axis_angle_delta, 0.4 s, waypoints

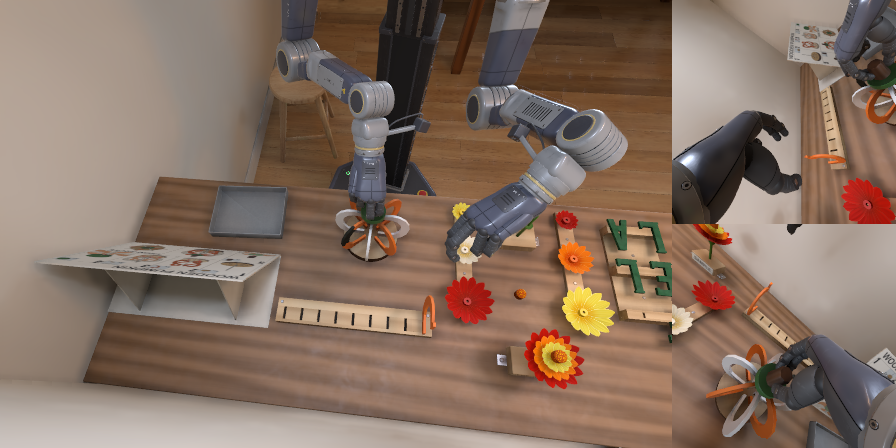R 443 67 182, 0 0 -100, 95 31 0, 18, tips 16 30 124, 23 64 125, 6 62 125, -10 41 57, -22 40 52. L 534 274 304, 36 5 -93, -58 79 -18, 63, tips 15 -8 124, 24 -85 126, 6 -86 125, -10 -40 66, -21 -39 59. Base. Camera 834 150 908, -39 -18 -90, -34 94 -4

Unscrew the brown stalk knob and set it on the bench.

right position: -0.1 0.0 -0.4; rotation: 0.00 0.01 1.00 48.1; gripper: 0.3; thumb: 0.0 1.9 -0.6; index: -0.1 -1.2 -0.4; middle: 0.0 -0.9 -0.4; ring: 0.0 0.1 -0.1; little: 0.0 0.0 0.0
left position: 0.0 0.0 0.0; gripper: 6.2; thumb: 0.0 0.0 0.0; index: 0.0 -0.1 0.0; middle: 0.0 0.1 0.0; ring: 0.0 0.0 0.0; little: 0.0 0.0 0.0
base: 0.0 0.0 0.0
